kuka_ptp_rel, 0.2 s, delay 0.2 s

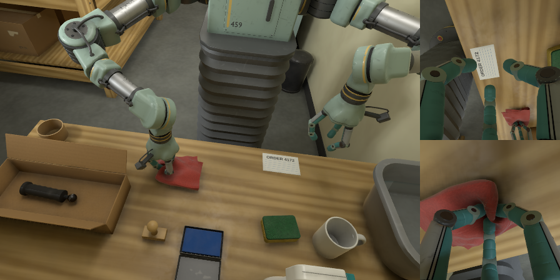R joints 74 42 -99 103 -132 88 4, 465 -209 26, 0 0 -100, -82 -57 0, 11, tips 0 -14 146, 12 7 147, -12 5 146. L joints 86 56 -87 126 -128 110 53, 399 251 181, 0 0 -100, 95 32 0, 43, tips 0 29 147, 26 -15 147, -26 -15 147. Torso joints 465. Camera 890 -54 676, -66 -3 -75, -12 99 6

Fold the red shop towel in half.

R: PTP_REL {A1 1.59, A2 0.47, A3 0.22, A4 1.45, A5 0.64, A6 1.50, A7 -0.07}
R: GRIP(44.2)
R: SET_thumb({thumb_x 0.0, thumb_y 2.4, thumb_z -0.8})
R: SET_index({index_x -5.9, index_y -2.4, index_z 0.3})
R: SET_middle({middle_x 3.6, middle_y -2.7, middle_z -1.2})
L: GRIP(42.9)
